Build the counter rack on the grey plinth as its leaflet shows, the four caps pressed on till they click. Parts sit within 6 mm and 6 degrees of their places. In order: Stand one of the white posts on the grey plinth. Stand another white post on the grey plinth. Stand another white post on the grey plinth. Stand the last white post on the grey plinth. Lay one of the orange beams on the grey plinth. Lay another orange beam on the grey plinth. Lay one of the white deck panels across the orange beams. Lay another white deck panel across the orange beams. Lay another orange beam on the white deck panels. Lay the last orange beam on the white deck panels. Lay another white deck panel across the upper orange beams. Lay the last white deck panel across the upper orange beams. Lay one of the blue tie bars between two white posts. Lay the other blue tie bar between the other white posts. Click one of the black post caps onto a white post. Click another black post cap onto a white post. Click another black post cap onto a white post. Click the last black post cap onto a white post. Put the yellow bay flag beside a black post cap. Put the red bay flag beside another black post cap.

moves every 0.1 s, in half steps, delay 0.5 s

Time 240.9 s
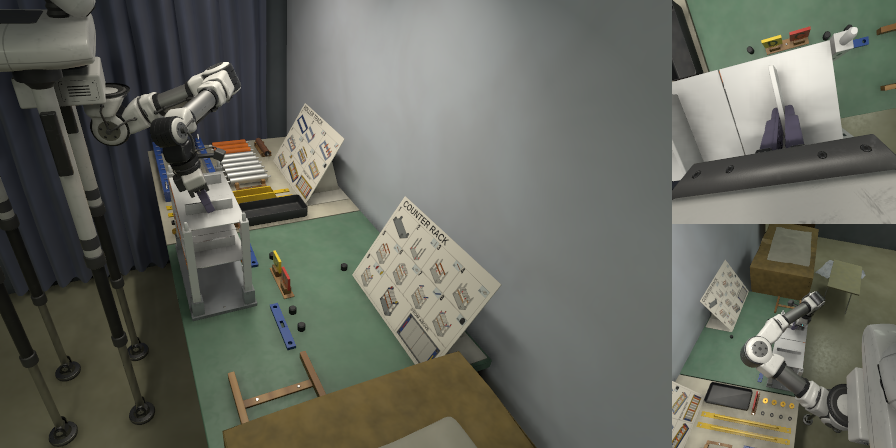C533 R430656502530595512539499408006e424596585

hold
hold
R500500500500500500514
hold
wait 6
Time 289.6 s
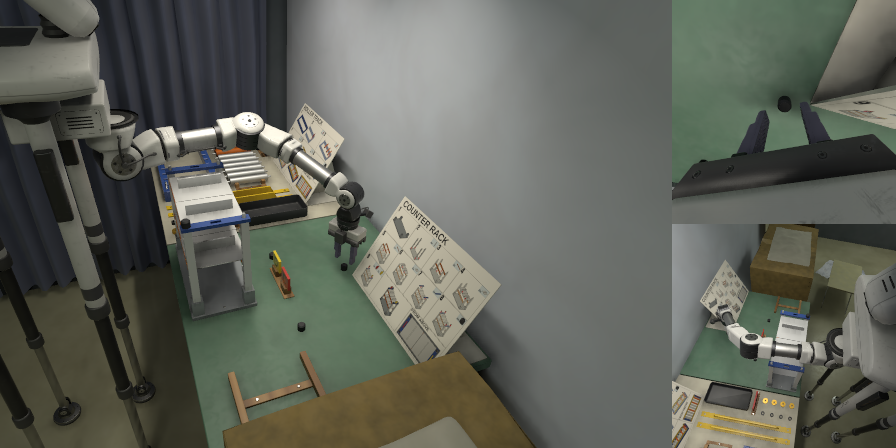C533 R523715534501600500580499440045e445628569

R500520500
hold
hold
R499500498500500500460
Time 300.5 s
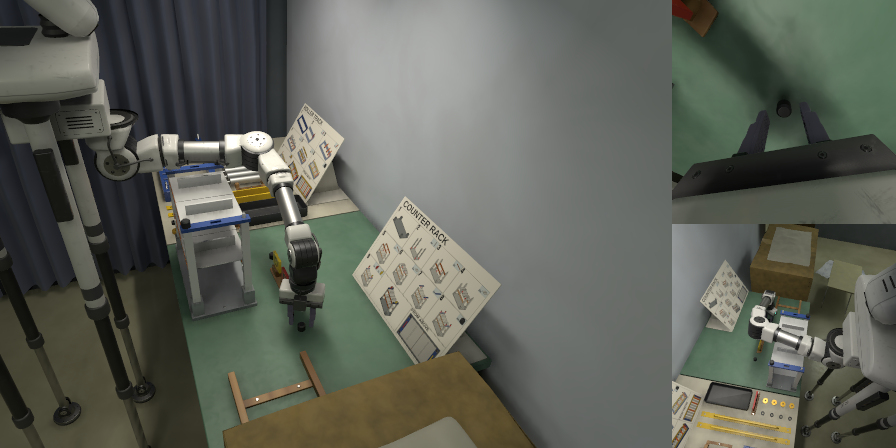C533 R493721466501600500599499489044e455632543

R500500500499500498460
R500500500500500500460
hold
R500500500500500500466
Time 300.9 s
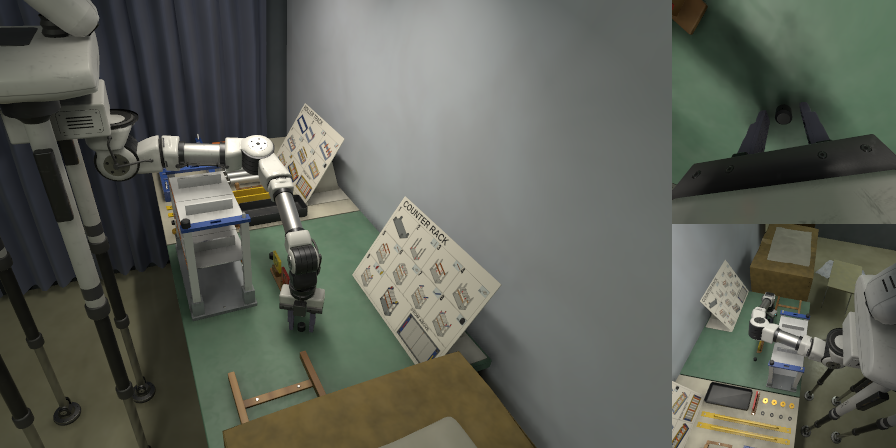C533 R493724466501600500599499489044e455635542

hold
hold
hold
hold
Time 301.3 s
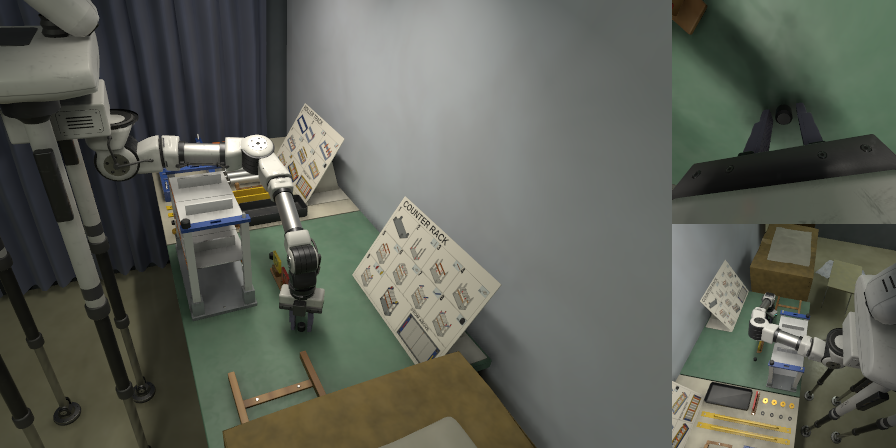C533 R493725466502600500599498489027e455635542

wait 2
R498466501
R495430503500502500500
R486402508500508500500
R474398516501514502500
R468394520501516502500
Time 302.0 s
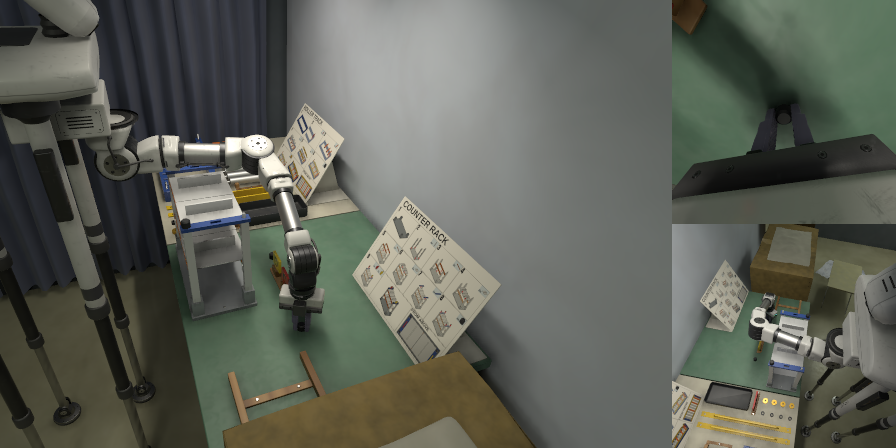C533 R493725466502600500599498489021e455635543

R466394521500518503500
R463394521500518503500
R463394521501520502500
R463394521500520500500
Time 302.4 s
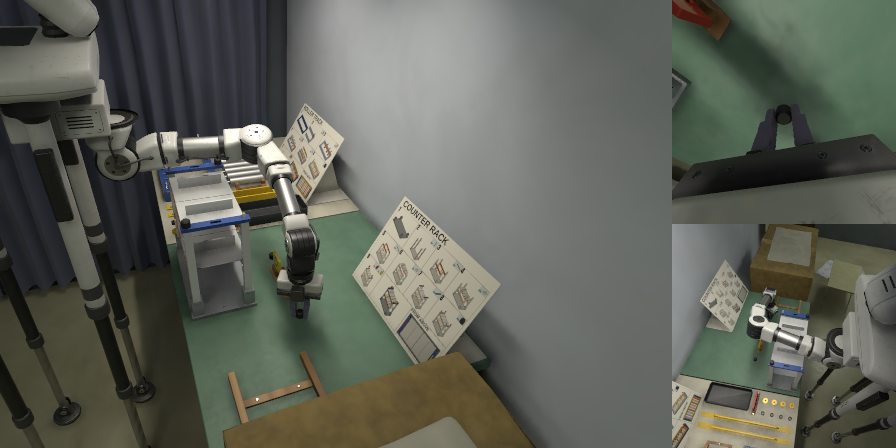C533 R491711467502600499599498485021e454628545

R464396522500518500500
R461398525501518502500
R457398525501520502500e468456532
R451402527501520502500e473480538
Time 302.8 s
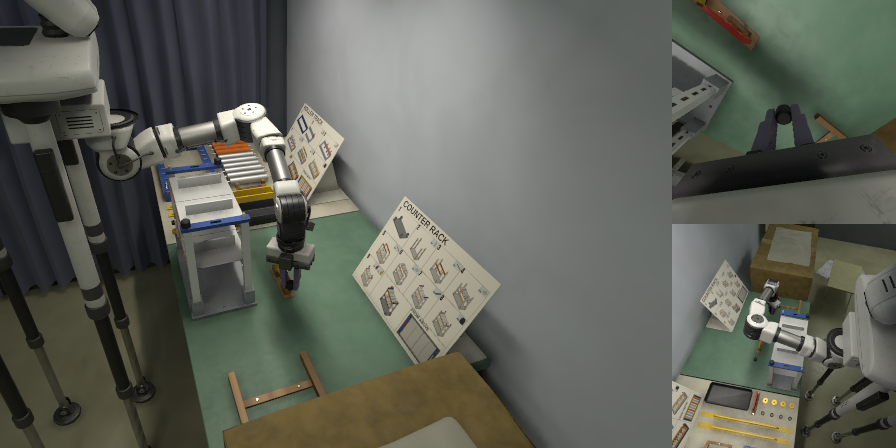C533 R484689472501600499596499473021e450615553

R445408533498518501500e475498544
R439416538498518501500e469494546
R434422541500518500500e462482546
R431438541501518502500
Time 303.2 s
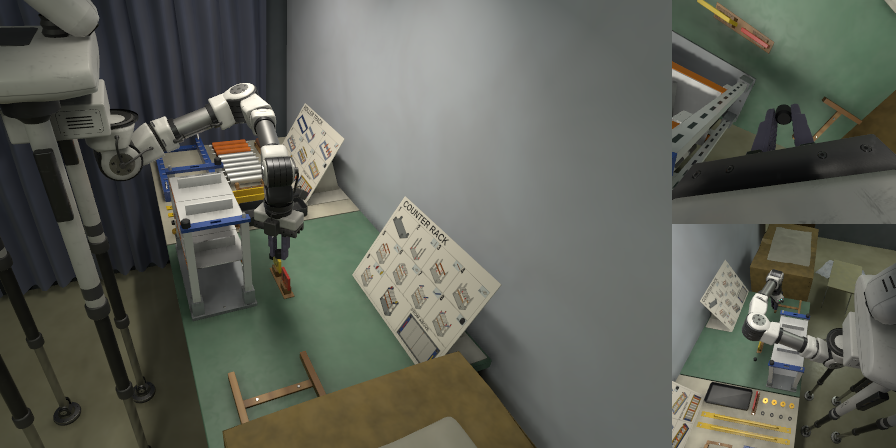C533 R476668476501600500592499461021e444604560

R436458537501516502500
R457494525501512502500
R481518511
R496522501
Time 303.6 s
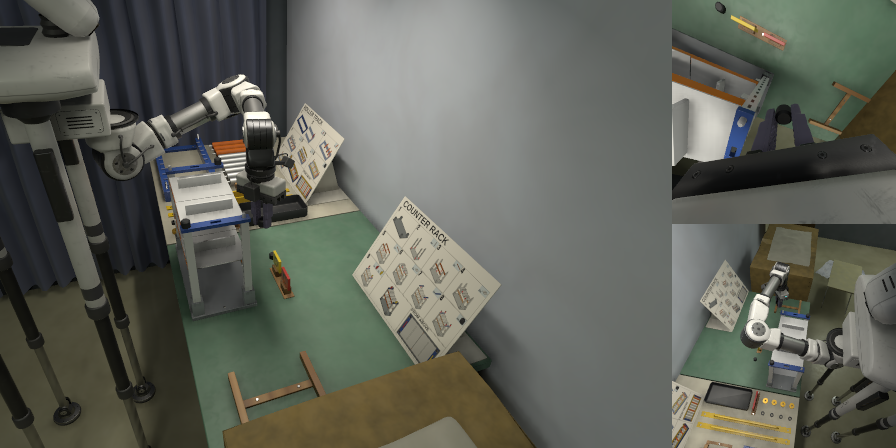C533 R464650483501600499586498449021e438600569

R500510500
hold
hold
hold
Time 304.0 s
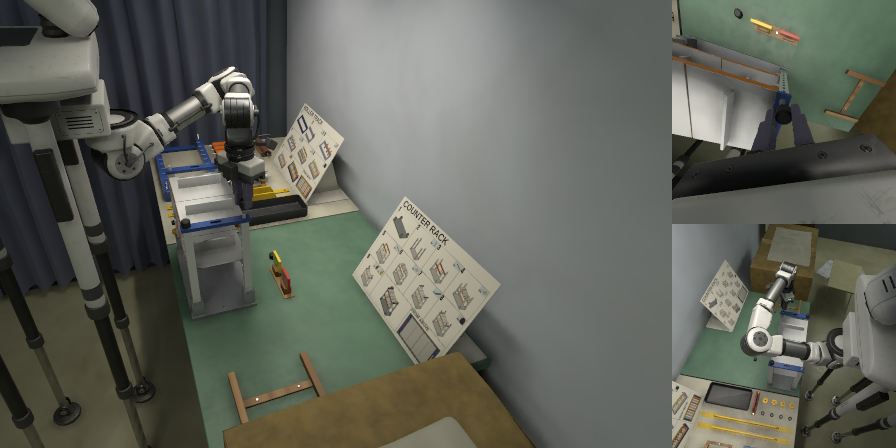C533 R453644489501600500580499441021e431597576

hold
R500504500
R500510500
R501512502
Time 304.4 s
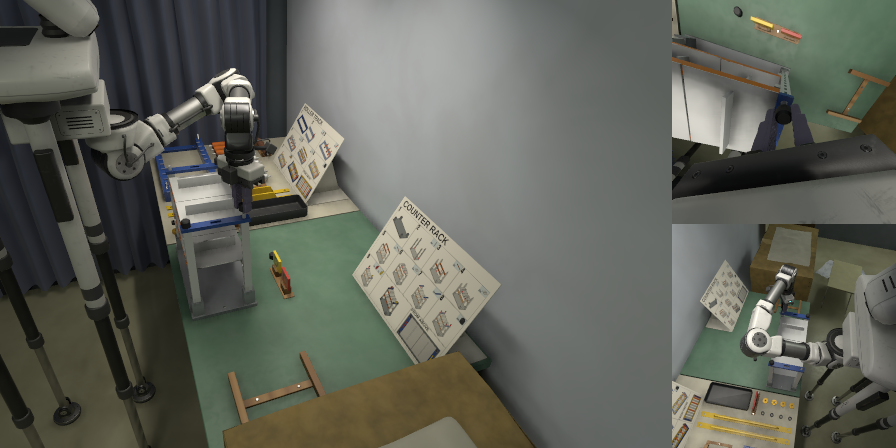C533 R453646489501600500581499441021e431599577

R500512500
R498512501
R498514501
R500514500
R502512499
R500512500
